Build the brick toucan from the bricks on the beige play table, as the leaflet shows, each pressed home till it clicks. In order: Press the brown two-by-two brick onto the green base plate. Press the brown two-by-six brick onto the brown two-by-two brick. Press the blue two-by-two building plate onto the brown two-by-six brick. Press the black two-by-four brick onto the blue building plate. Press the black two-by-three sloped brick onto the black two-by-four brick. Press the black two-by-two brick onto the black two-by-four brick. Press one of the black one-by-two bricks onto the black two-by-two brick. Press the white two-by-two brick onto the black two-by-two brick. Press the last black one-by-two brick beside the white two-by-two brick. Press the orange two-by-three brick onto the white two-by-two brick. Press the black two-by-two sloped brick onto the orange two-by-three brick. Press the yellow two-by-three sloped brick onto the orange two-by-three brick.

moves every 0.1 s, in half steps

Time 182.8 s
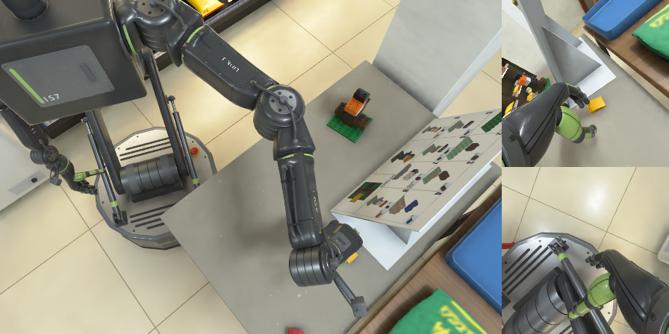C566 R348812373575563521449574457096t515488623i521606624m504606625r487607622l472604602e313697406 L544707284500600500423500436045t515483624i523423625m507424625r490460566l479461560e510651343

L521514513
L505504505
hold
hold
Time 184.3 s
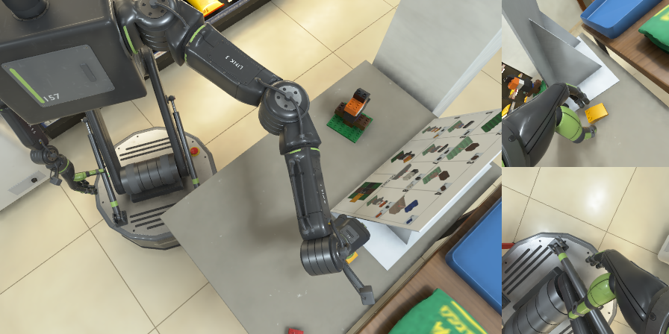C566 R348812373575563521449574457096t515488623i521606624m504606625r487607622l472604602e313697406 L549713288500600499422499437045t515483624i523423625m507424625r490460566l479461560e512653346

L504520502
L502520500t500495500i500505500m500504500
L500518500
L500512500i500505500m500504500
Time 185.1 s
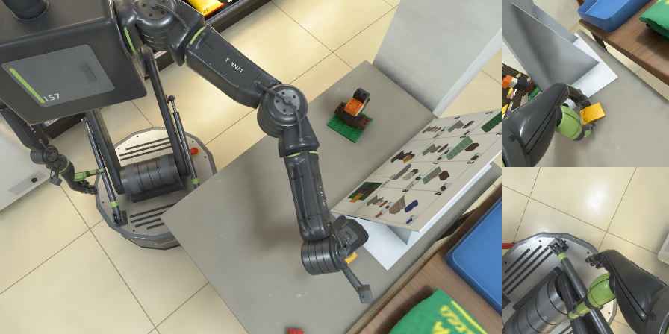C566 R348812373575563521449574457096t515488623i521606624m504606625r487607622l472604602e313697406 L550718289500600499422499437030t515477624i524432626m507431625r490460566l479461560e511656346

Lt500501500i500500499m500504500
Lt500497500i500502500m500501500
Lt501488498i499506499m499503499r500500498l500499498
L500498498t502479495i499510498m499507497r500500497l500500497
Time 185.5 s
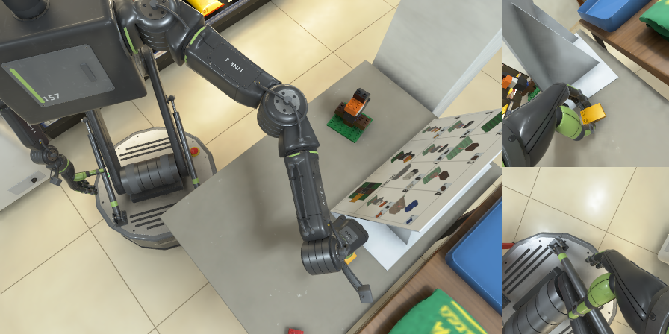C566 R348812373575563521449574457096t515488623i521606624m504606625r487607622l472604602e313697406 L550718289500600499422499437029t515477624i524433626m507433625r490460566l479461560e511656346

L498490498t502478494i499511497m499509497l501500497
L495478495t502478493i499513496m500511496r500500497l501500497
L484466486t502478494r500500497
L475460479i498513496r500500497l500500498
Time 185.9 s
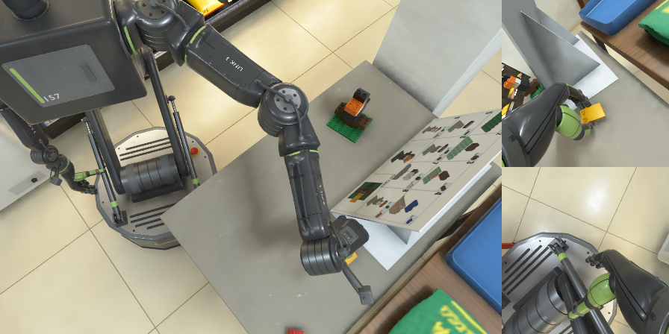C566 R348812373575563521449574457096t515488623i521606624m504606625r487607622l472604602e313697406 L549714288500600499422499437026t515475624i524434626m506433625r490460561l479461555e511654346

L480472483r500500497l500500498
hold
L500498500r500499497l500499498
hold
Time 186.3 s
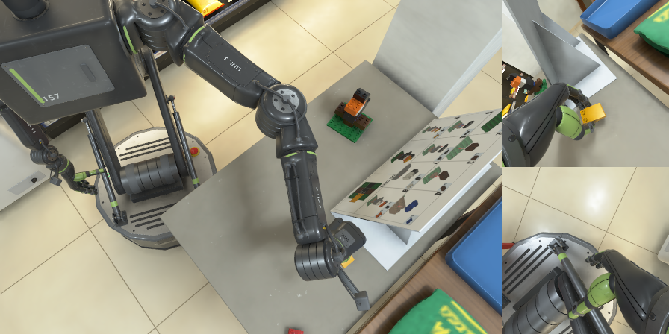C566 R348812373575563521449574457096t515488623i521606624m504606625r487607622l472604602e313697406 L546711286500600499422499437026t515475624i524434626m507434625r491460558l479460553e511653344

L496496498
L477484489r499499499l500499499
L458470483502502500500e495480491
L442454499502512500500e516478516
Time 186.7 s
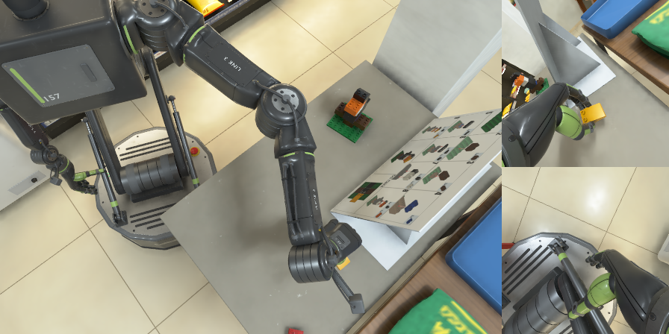C566 R348812373575563521449574457096t515488623i521606624m504606625r487607622l472604602e313697406 L543709284500600499422499437026t515475624i524434626m507434625r490459557l479459552e510651343

L434444526500522500500m499510497r500498499l500499499e540482551
L446444558500528500500e553472575
L460448578500534500500e555456590
L476454590502536502500e551454603
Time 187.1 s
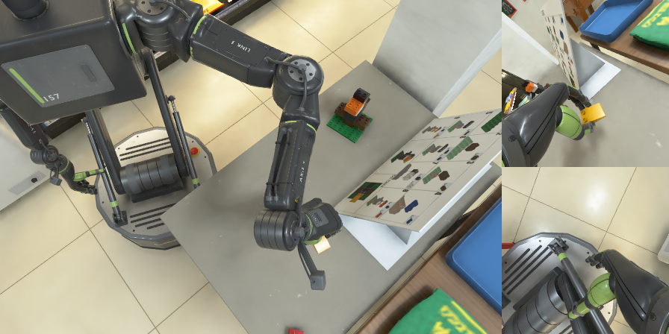C566 R348812373575563521449574457096t515488623i521606624m504606625r487607622l472604602e313697406 L530695294501600499411500455026t515475624i524434626m506434625r490457556l478458551e520644358

L490458593502536502500e542468610
L506458592502536502500e533480617
L519458589502536502500e522486624
L529460588502536502500
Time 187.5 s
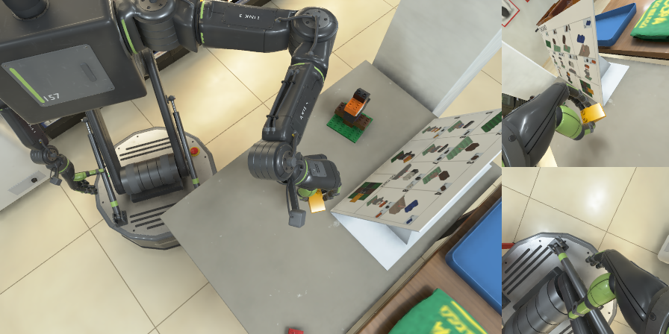C566 R348812373575563521449574457096t515488623i521606624m504606625r487607622l472604602e313697406 L531686314500600499402500481026t515475624i524434626m506434625r490457556l478458551e528639384

L535462585500536502500
L542464584500536502500
L544464584500536500500
L546468584500536500500
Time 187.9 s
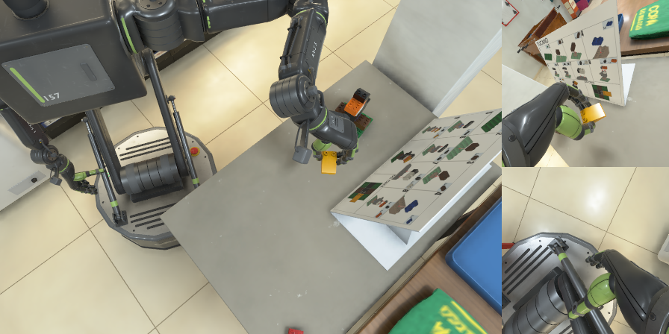C566 R348812373575563521449574457096t515488623i521606624m504606625r487607622l472604602e313697406 L540678334499600499400499509026t515475624i524434626m506434625r490457556l478458551e525638412

L546474584502536500500
L546478584500536500500
L545484586500536500500
L547492587500536500500
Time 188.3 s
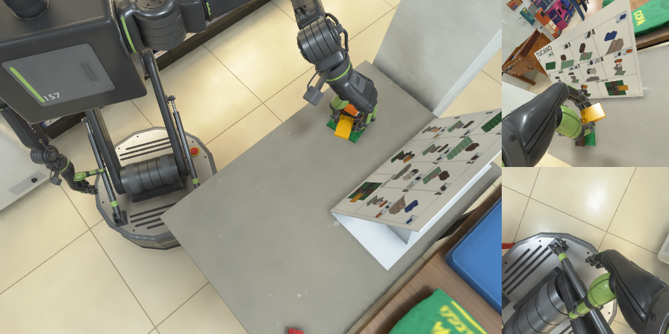C566 R348812373575563521449574457096t515488623i521606624m504606625r487607622l472604602e313697406 L551673353498600499406498535026t515475624i524434626m506434625r490457556l478458551e515640436

L546500584500536500500e442518573
L541510574500532500500e450520558
L533518559500526498500e463516538
L521524539500518498500
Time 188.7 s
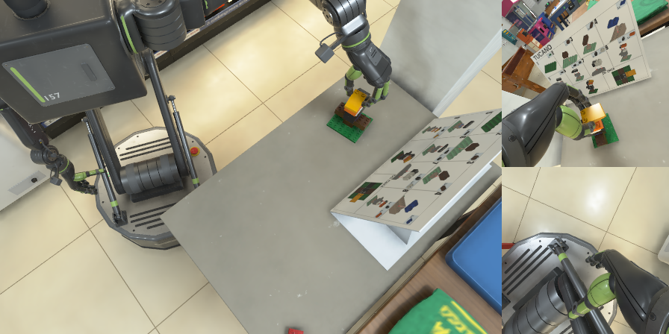C566 R348812373575563521449574457096t515488623i521606624m504606625r487607622l472604602e313697406 L560676370498600500418498557026t515475624i524434626m506434625r490457556l478458551e504643449

L510526519500510500500
L503516506
hold
L498498498
hold
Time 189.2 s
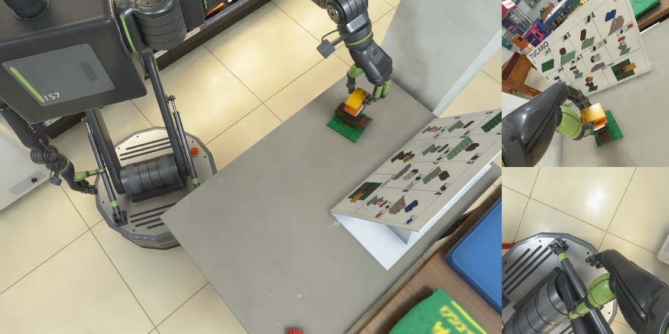C566 R348812373575563521449574457096t515488623i521606624m504606625r487607622l472604602e313697406 L561679373497600500420498560026t515475624i524434626m506434625r490457556l478458551e502644450

hold
hold
L499498496
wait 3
L495500495502504498500
L491504495502506496500
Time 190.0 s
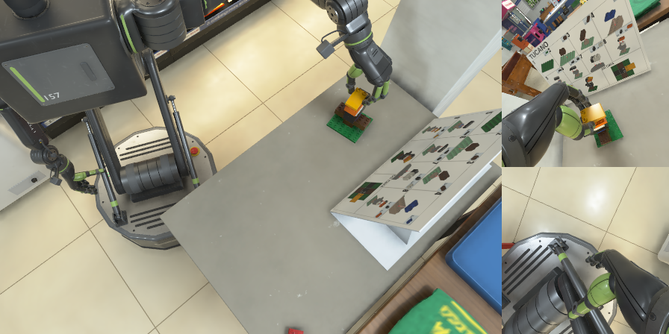C566 R348812373575563521449574457096t515488623i521606624m504606625r487607622l472604602e313697406 L561679373498600500421498561026t515475624i524434626m506434625r490457556l478458551e502644450

L493514495
L496522498
L500522500
L502516500
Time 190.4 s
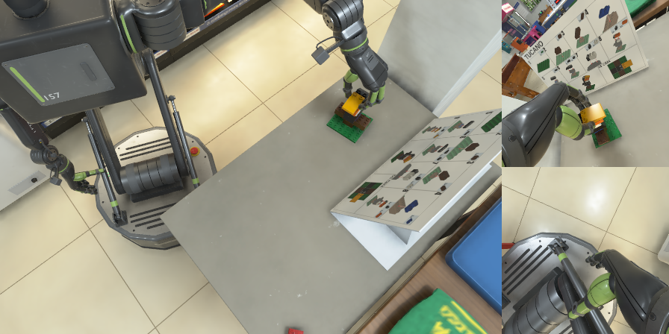C566 R348812373575563521449574457096t515488623i521606624m504606625r487607622l472604602e313697406 L560684372499600501422499562026t515475624i524434626m506434625r490457556l478458551e502644451

L504506499
L506502497
L502504498
L496506499
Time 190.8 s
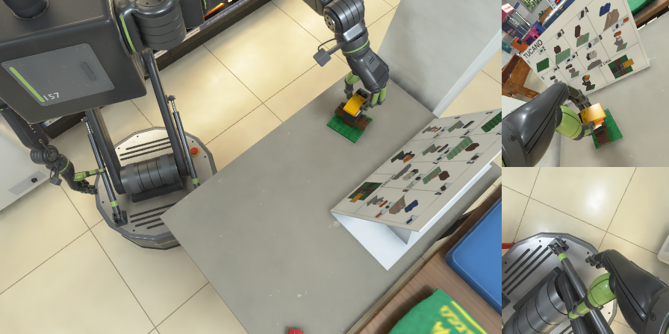C566 R348812373575563521449574457096t515488623i521606624m504606625r487607622l472604602e313697406 L561684372499600501422499562026t515475624i524434625m506434625r490457556l478458551e502644451

L496514503
L499522506502500500500
L499520506
hold
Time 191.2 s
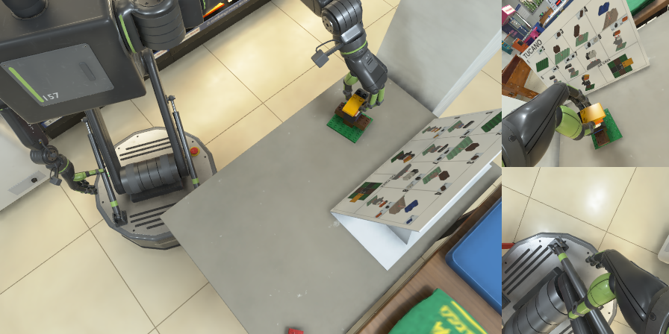C566 R348812373575563521449575457096t515488623i521606624m504606625r487607622l472604602e313697406 L561686373500600500422500563026t515475624i524434625m506434625r490457556l478458551e501644451

hold
L500508500t501483496i498510497m500507497
L498500498t500494499i499503499m500503499
L499500496t500501500i500499500m500499500
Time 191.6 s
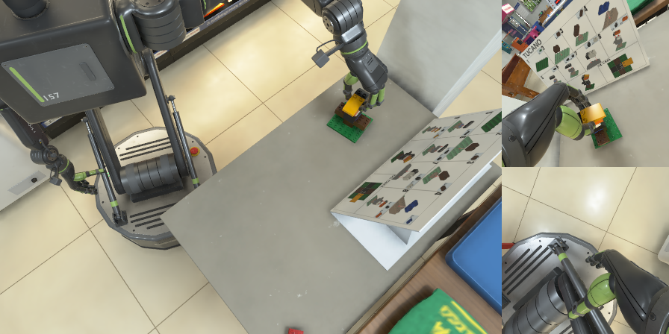C566 R348812373575563521449574457096t515488623i521606624m504606625r487607622l472604602e313697406 L561685372499600501422499562027t515476624i523434625m506433625r490457556l478458551e502644451

L498500498t500503500i500497500m500497500
Lt500504500i500495500m500495500
L498494498t500501500i500497500m500497500r500501502l500501501
L498472498t500507500i500491500m500492500r500502504l500502504e500504500
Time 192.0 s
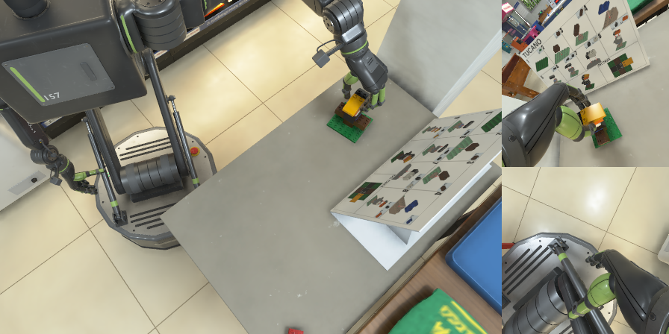C566 R348812373575563521449574457096t515488623i521606624m504606625r487607622l472604602e313697406 L561685373499600501422498562036t515479625i523429625m506429625r490457557l478459551e502644451

L496450498t500518500i500481500m500482500r500501503l500501503e502500498
L488428498t500520500i500478500m500479500r500502506l501501505e502496498
L473418503m500485500r500501505e500494500
L451426506r500501505l500500503e489496511
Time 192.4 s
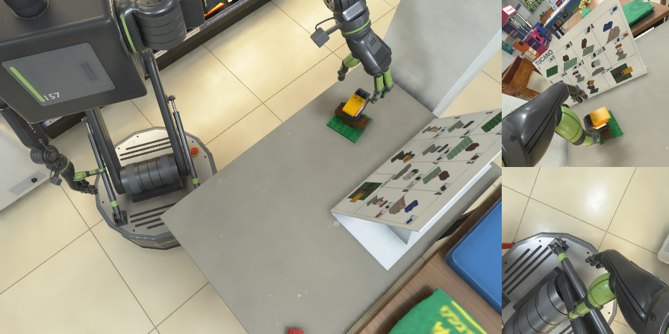C566 R348812373575563521449574457096t515488623i521606624m504606625r487607622l472604602e313697406 L557669373499600501422499562078t515499625i524406626m506407625r490460563l479460557e502643451

L430444509i500499500r500500502l500500502e480498518
L418462514r500500502e468502526
L409480515e462510529
L405494514l501500501e458514529
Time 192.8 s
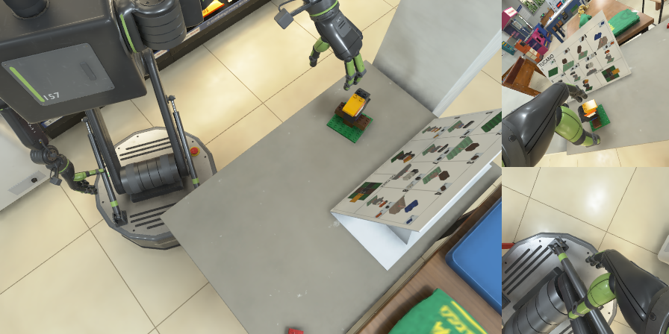C566 R348812373575563521449574457096t515488623i521606624m504606625r487607622l472604602e313697406 L539662377500600501422499562079t515500624i524406626m506406625r490460566l478460558e496644456

L408502512e456516529
L418504512l500501501
L430506509
L449512506
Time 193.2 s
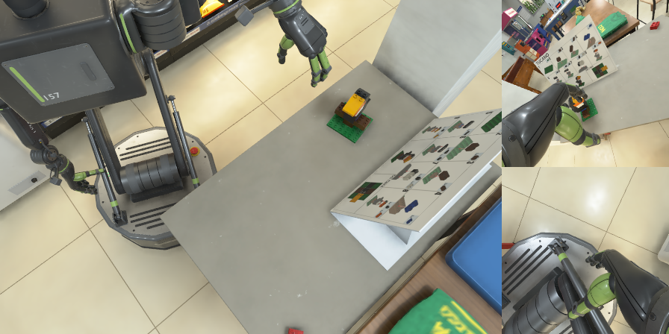C566 R348812373575563521449574457096t515488623i521606624m504606625r487607622l472604602e313697406 L522664380500600501422499562079t515501624i524406626m506406625r490460566l478461560e487647461

L466514502
L482508498
L494502497
hold
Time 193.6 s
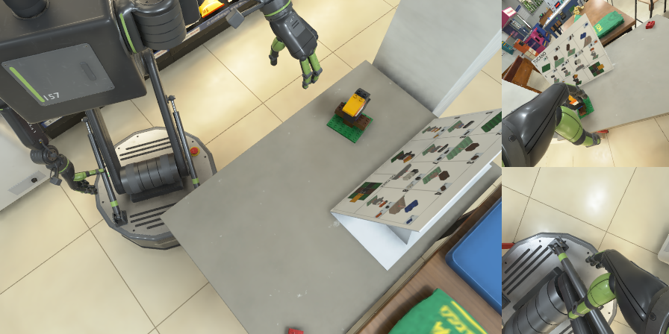C566 R348812373575563521449574457096t515488623i521606624m504606625r487607622l472604602e313697406 L519666380499600501422499562079t515500624i524406626m506406625r490460566l478461560e484648462

hold
hold
hold
hold
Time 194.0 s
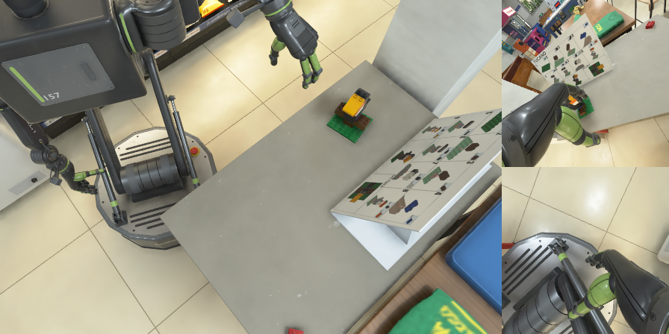C566 R348812373575563521449574457096t515488623i521606624m504606625r487607622l472604602e313697406 L519666380499600501422499562079t515500624i524406626m506406625r490460566l478461560e484648462

hold
hold
hold
hold
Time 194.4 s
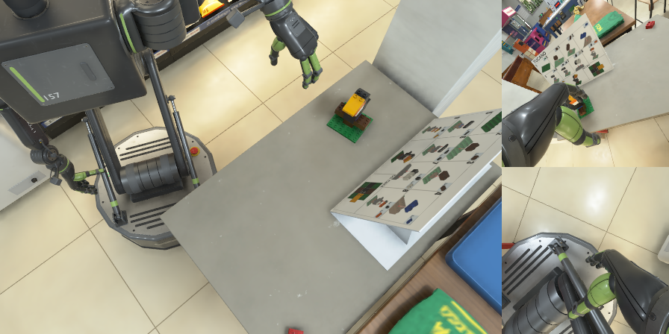C566 R348812373575563521449574457096t515488623i521606624m504606625r487607622l472604602e313697406 L519666380499600501422499562079t515500624i524406626m506406625r490460566l478461560e484648462

done
